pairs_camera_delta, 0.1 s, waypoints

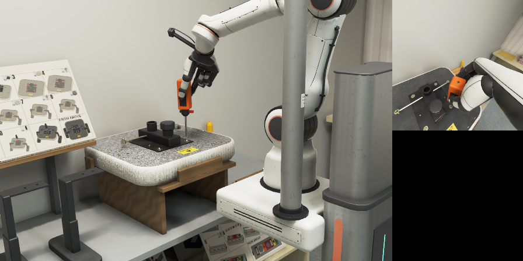R -39 -136 1636, -36 86 37, 26 -29 92, 35, tips 24 37 176, 34 93 178, 8 93 177, -14 61 79, -31 60 72. Base. Camera 748, -3 -96 -27

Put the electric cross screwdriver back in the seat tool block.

position x=+0 y=-17 z=+6 rotation rx=-0.3 ry=+0.5 rz=+0.1 grip=-14 thumb thumb_x=+5 thumb_y=+41 thumb_z=-14 index index_x=-3 index_y=-22 index_z=-7 middle middle_x=-1 middle_y=-17 middle_z=-8 ring ring_x=+0 ring_y=+0 ring_z=+0 little little_x=+1 little_y=-1 little_z=+1 | base forward=+0 left=+0 turn_left=+0.0
